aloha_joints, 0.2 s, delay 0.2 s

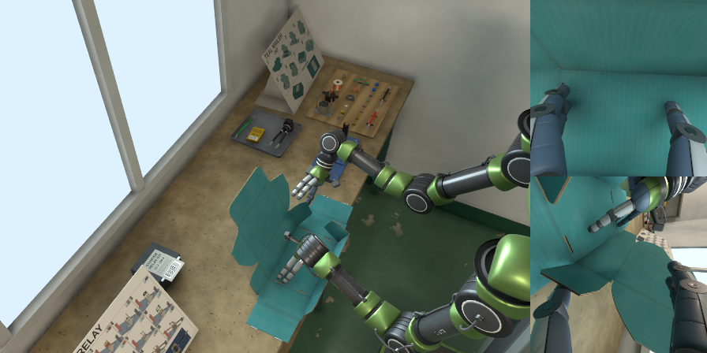R joints 10 30 70 28 -100 -87, 662 -139 906, 13 92 -38, 5 37 93, 126, tips 0 -75 146, 12 75 147, -12 74 147. L joints -15 11 93 33 -75 97, 601 35 819, 38 3 -92, 0 -100 -3, 126, tips 0 75 146, 12 -74 147, -12 -74 147. Torso joints 597. Base. Camera 249 865 2243, 32 -58 -75, -88 -48 0
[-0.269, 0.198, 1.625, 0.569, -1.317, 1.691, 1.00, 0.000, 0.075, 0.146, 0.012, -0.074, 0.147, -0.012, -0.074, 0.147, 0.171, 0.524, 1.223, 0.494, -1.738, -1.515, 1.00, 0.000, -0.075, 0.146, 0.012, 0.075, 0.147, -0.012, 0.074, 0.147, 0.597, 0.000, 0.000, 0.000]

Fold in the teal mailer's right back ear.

[-0.270, 0.197, 1.598, 0.567, -1.303, 1.682, 0.93, 0.000, 0.064, 0.149, 0.012, -0.074, 0.147, -0.012, -0.054, 0.152, 0.081, 0.405, 1.446, 0.504, -1.793, -1.386, 1.00, 0.000, -0.075, 0.145, 0.012, 0.074, 0.147, -0.012, 0.074, 0.147, 0.596, 0.000, 0.000, 0.000]
